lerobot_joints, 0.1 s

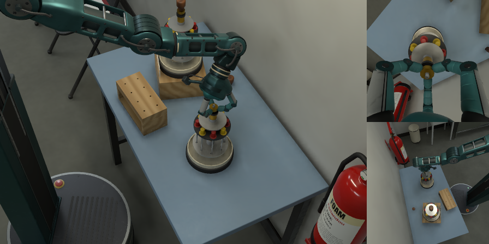R joints -11 54 29 -28 -112 -45, 578 45 245, 0 0 -100, 61 79 0, 23, tips 0 -21 135, 16 9 136, -17 10 136. Torso joints 836. Base. Camera 505 -996 1503, -1 62 -79, 100 4 1
{"j1.pos": -10.6, "j2.pos": 53.6, "j3.pos": 28.6, "j4.pos": -27.6, "j5.pos": -111.8, "j6.pos": -45.3, "grip.pos": 15, "thumb_x.pos": 0.0, "thumb_y.pos": -21.0, "thumb_z.pos": 135.2, "index_x.pos": 16.1, "index_y.pos": 9.3, "index_z.pos": 135.9, "middle_x.pos": -16.6, "middle_y.pos": 9.6, "middle_z.pos": 135.8, "t1.pos": 836.2, "forward.pos": 0.0, "left.pos": 0.0, "turn_left.pos": 0.0}

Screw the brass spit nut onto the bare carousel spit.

{"j1.pos": -10.6, "j2.pos": 52.2, "j3.pos": 32.0, "j4.pos": -28.5, "j5.pos": -113.1, "j6.pos": -47.3, "grip.pos": 17, "thumb_x.pos": 0.0, "thumb_y.pos": -23.0, "thumb_z.pos": 134.2, "index_x.pos": 17.1, "index_y.pos": 10.3, "index_z.pos": 134.8, "middle_x.pos": -17.6, "middle_y.pos": 10.6, "middle_z.pos": 134.7, "t1.pos": 836.2, "forward.pos": 0.0, "left.pos": 0.0, "turn_left.pos": 0.0}
